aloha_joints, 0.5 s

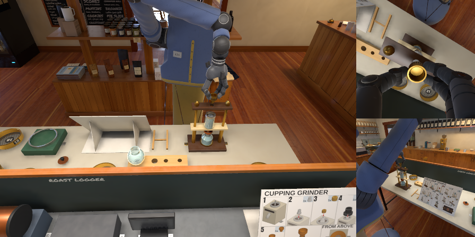R joints 131 -3 -105 98 -66 38 63, 597 253 1185, 0 0 -100, -65 76 0, 29, tips 0 -26 176, 15 25 178, -15 26 178. Torso joints 670. Base. Camera 1481 268 1763, -74 -17 -65, -23 97 1
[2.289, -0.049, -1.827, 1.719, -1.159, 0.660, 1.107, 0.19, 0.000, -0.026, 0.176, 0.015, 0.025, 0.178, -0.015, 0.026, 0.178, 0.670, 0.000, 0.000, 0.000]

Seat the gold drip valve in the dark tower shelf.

[2.278, -0.047, -1.831, 1.726, -1.155, 0.646, 1.111, 0.10, 0.000, -0.008, 0.170, 0.015, 0.011, 0.173, -0.015, 0.012, 0.174, 0.671, 0.000, 0.000, 0.000]
